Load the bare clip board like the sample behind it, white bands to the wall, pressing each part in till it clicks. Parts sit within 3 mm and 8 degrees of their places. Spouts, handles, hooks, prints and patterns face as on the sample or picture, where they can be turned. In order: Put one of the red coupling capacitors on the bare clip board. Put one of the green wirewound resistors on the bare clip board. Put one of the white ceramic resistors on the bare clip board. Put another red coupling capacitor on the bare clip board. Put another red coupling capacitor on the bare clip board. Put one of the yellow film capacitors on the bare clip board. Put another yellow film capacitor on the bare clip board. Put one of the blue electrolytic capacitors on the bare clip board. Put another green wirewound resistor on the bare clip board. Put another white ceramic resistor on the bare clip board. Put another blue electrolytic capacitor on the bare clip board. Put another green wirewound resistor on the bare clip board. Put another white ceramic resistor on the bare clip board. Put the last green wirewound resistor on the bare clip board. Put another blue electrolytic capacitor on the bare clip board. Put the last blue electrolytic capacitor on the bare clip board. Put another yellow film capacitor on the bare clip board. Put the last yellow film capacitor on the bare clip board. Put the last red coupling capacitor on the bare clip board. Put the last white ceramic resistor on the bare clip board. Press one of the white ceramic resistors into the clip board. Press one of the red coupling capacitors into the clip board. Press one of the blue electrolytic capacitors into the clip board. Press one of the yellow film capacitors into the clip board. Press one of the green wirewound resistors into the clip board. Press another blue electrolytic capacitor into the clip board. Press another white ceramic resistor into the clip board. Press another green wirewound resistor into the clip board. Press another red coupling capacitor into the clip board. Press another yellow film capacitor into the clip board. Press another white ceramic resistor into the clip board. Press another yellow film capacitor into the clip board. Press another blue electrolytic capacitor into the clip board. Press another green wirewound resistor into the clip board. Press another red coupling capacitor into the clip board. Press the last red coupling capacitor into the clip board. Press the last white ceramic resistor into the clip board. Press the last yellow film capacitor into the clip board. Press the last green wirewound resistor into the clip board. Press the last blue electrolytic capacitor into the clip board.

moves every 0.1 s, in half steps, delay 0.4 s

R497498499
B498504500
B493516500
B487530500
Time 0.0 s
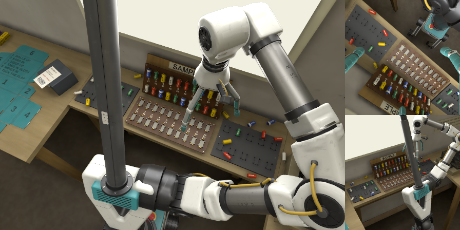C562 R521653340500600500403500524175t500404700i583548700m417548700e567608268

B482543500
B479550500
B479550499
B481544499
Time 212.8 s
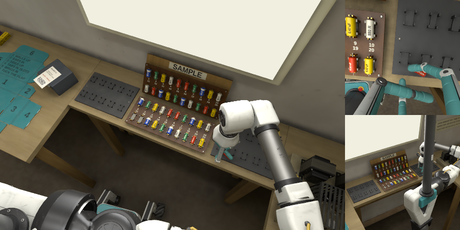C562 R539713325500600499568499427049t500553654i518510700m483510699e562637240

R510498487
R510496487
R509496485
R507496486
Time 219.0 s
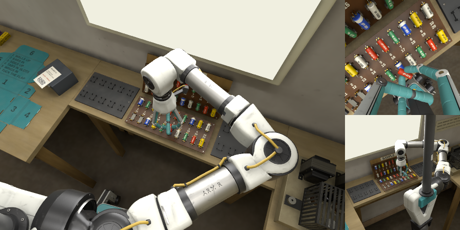C562 R490703349509599493496493400038t500553654i511504699m490505699e551632298

R446518522
R474510510502510499500
hold
hold
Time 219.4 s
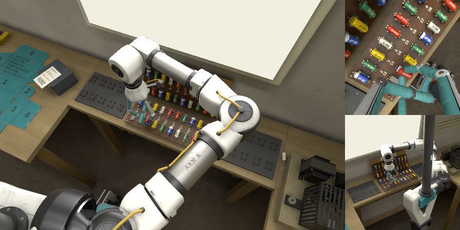C562 R468705360512599490467495406038t500553654i511504699m490505699e535631320

hold
hold
hold
hold
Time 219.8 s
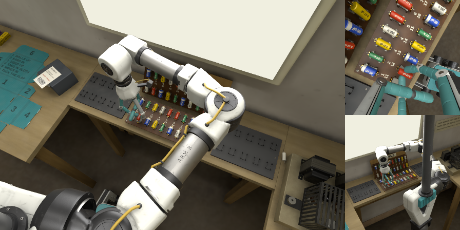C562 R462708363512599490458496409038t500553654i511504699m490505699e529632325

hold
R499498498
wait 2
R497506499
R497512497500502500500
R497518497
R497518499
R497516499
R497512499
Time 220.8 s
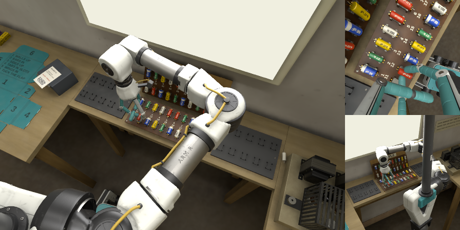C562 R462708363512599490458496409038t500553654i511504699m490505699e529633325

hold
hold
hold
hold
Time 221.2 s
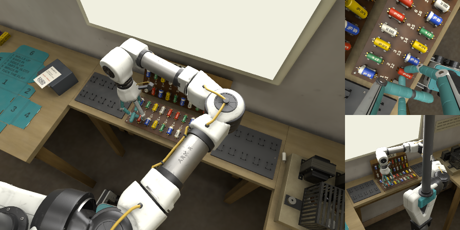C562 R462711363512599490458496409038t500553654i511504699m490505699e529634325

Ri507504500m493504500
Ri510506500m490506500
Ri512507500m488507500
Ri503502500m497502500
Ri496498500m502499501
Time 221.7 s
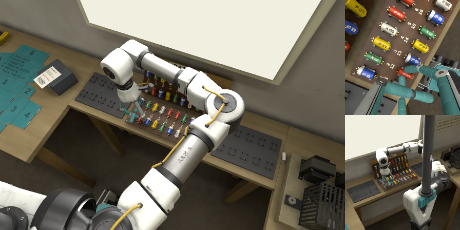C562 R462712363512599490458496409038t500553654i511504699m490505699e529635325

Rm506497502
Ri496498501m509495502
Rm503499500
Ri499500500m499501499
